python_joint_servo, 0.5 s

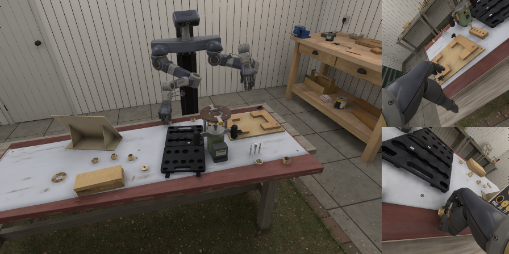R joints -56 69 80 96 -54 -64 -23, 570 -175 6, 6 -2 -100, 96 -26 6, 13, tips 17 27 105, 18 65 107, 6 44 74, -10 40 66, -22 39 59. L joints 75 77 -50 111 72 -98 24, 438 344 164, 0 0 -100, -100 0 0, 96, tips 15 12 123, 21 -106 124, 4 -106 125, -13 -107 122, -28 -104 102. Torso joints 413. Base. Camera 1808 -95 774, -83 4 -55, 9 99 -6
right.servo_j([-0.976, 1.199, 1.404, 1.682, -0.944, -1.111, -0.410])
right.gripper.move(0.013)
right.move_thumb(0.017, 0.027, 0.105)
right.move_index(0.018, 0.065, 0.107)
right.move_middle(0.006, 0.044, 0.074)
right.move_ring(-0.010, 0.040, 0.066)
right.move_little(-0.022, 0.039, 0.059)
left.servo_j([1.305, 1.350, -0.880, 1.934, 1.265, -1.713, 0.414])
left.gripper.move(0.096)
left.move_thumb(0.015, 0.012, 0.123)
left.move_index(0.021, -0.106, 0.124)
left.move_middle(0.004, -0.106, 0.125)
left.move_ring(-0.013, -0.107, 0.122)
left.move_little(-0.028, -0.104, 0.102)
torso.move(0.413)
base.move(0.000, 0.000, 0.000)

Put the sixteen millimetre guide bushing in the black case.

right.servo_j([-0.975, 1.204, 1.400, 1.682, -0.950, -1.117, -0.411])
right.gripper.move(0.000)
right.move_thumb(0.017, 0.032, 0.104)
right.move_index(0.019, 0.058, 0.105)
right.move_middle(0.006, 0.044, 0.068)
right.move_ring(-0.010, 0.040, 0.060)
right.move_little(-0.020, 0.039, 0.054)
left.servo_j([1.304, 1.350, -0.880, 1.932, 1.264, -1.713, 0.414])
